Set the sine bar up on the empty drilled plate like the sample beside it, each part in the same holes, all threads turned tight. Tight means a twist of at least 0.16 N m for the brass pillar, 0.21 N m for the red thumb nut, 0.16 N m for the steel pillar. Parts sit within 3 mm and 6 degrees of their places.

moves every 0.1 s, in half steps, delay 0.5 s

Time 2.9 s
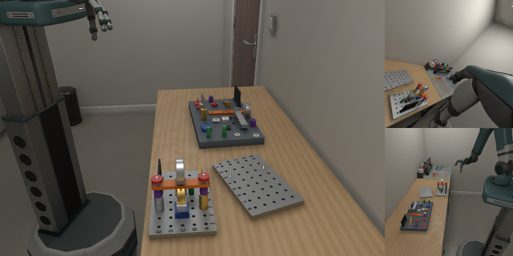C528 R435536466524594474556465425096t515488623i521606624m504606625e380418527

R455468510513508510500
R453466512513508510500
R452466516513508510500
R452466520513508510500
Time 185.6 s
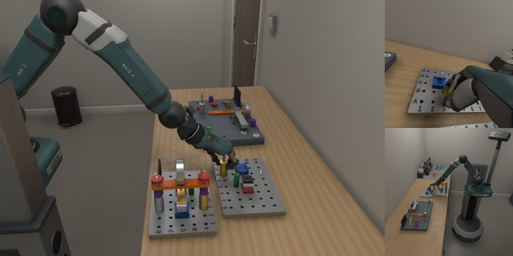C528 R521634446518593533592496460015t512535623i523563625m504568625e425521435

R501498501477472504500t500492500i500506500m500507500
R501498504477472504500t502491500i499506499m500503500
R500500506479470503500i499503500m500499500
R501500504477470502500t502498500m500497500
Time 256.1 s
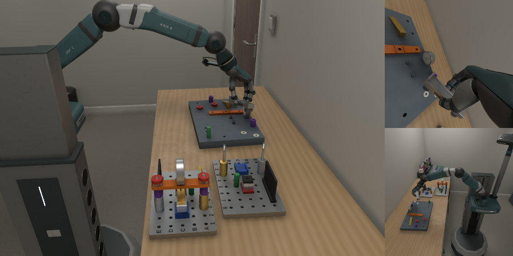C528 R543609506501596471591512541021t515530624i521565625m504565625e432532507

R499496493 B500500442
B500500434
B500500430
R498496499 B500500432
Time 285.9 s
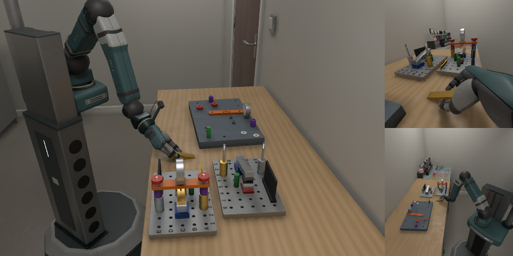C528 R485644476573569501505495400014t515526624i515568625m506544566e419531528

R508478511497486520500m500501502
R510482512495484519500
R511484510495484519500
R511486510495484519500
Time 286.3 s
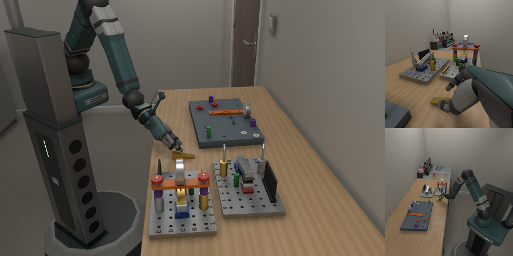C528 R486636478568573503510495401016t515525624i515569625m506542572e415524533

R509486509495482519500
R509486509493482519500
R509488509493482519500
R509488509493480519500
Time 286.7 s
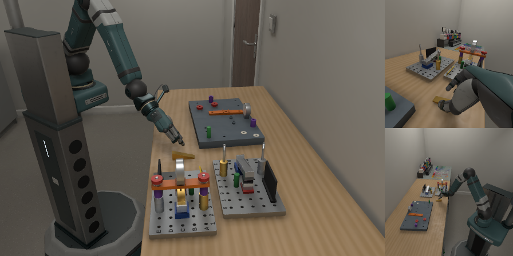C528 R487632480557582508521495402016t515525624i515569625m507543574e412520537

R507490509491480519500
R506490511491478517500
R509490509489478517500
R509490509489476517500
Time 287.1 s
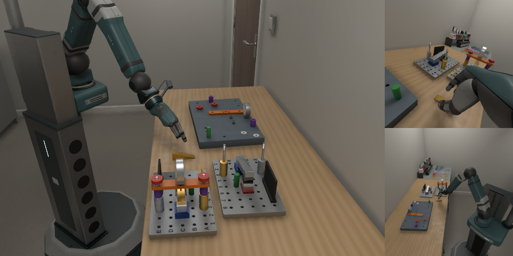C528 R489629482543590510534494406016t515525624i515569625m507543574e411518539

R509490509489476517500
R507490509487474516500
R507490509487474516500
R509490509488474514500
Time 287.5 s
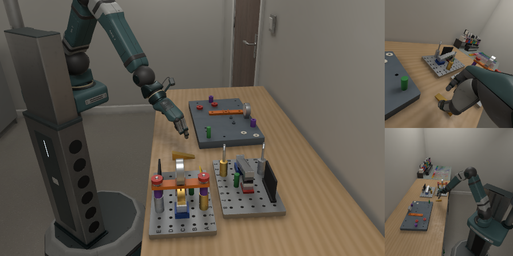C528 R490627484529595510549494413016t515525624i515569625m507543574e410517541

R506492511486474514500
R506492511486474514500
R506492511484474512500
R506492511484472512500
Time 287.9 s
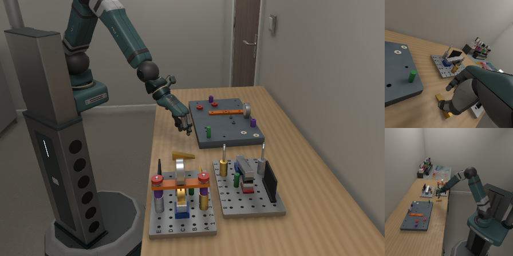C528 R490626486516599505565494424016t515525624i515569625m507543574e410516543

R506492511484472512500
R506492511482474509500
R504492511482474509500
R504492511482474509500
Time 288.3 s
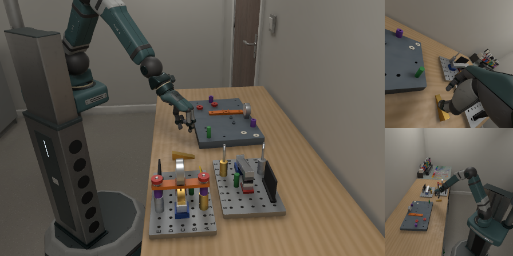C528 R492624487505600497579494439016t515525624i515569625m507543574e410516544

R504492511481474507500
R504492513481476505500
R504492513481476505500
R504492513481476505500
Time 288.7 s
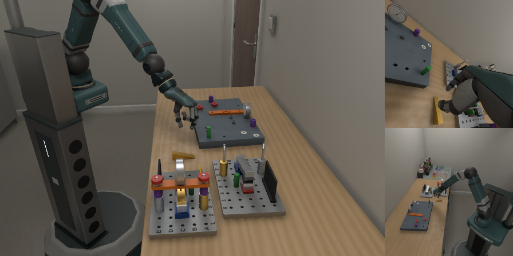C528 R492622489499599485590494456016t515525624i515569625m507543574e410515546

R504492511481478505500
R504492513481478503500
R504492513479478503500
R504492513480480501500
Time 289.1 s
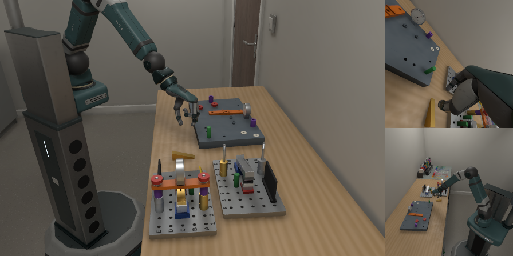C528 R493620491498596471597494475016t515525624i515569625m507543574e410514548

R502492512482482501500
R504490513482482501500
R504490513480482499500
R504490513480482499500
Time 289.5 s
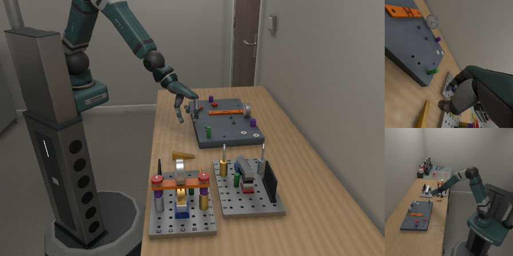C528 R494618493501590457600495492016t515525624i515569625m507543574e409513550

R504490515480484499500
R504490515480484497500
R504490515482486497500
R506490513484488498500
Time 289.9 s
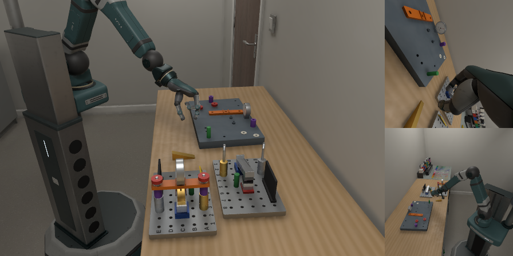C528 R495616495507583445600496507016t515525624i515569625m507543574e408512552

R504492513486490498500
R503494509490492497500
R501494506494496497500
R502496502496498499500
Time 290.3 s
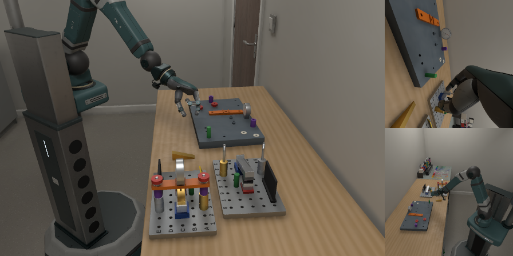C528 R496614497516574435598496519016t515525624i515569625m507543574e406511554

hold
hold
hold
B500500503
